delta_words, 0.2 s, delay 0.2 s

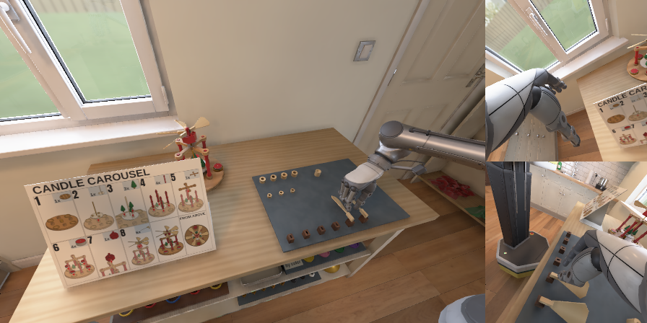R 363 517 365, 0 97 -26, -97 -6 -23, 5, tips 16 36 135, 17 66 136, 7 47 80, -11 43 71. L -539 159 234, 1 100 0, 41 0 -91, 104, tips 9 10 133, 25 -112 135, 6 -113 135, -11 -113 131. Base. Camera 1386, 0 66 75, 100 0 0

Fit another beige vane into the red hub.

R right 5 down 9 near 2 ccw 1 close 1t500500500i500500500m500500500r500501500 L right 0 tipaway 0
